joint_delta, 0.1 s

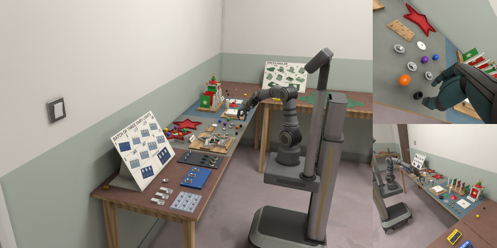R joints 37 6 -10 108 30 35 -47, 411 -282 844, 0 -1 -100, 94 -33 0, 17, tips 12 19 105, 13 60 105, 5 37 63. Torso joints 349. Base. Camera 28 1827 1640, 33 -87 -37, -93 -36 -1

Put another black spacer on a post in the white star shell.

R501506502509511487488499t500500500i500500500m500500500
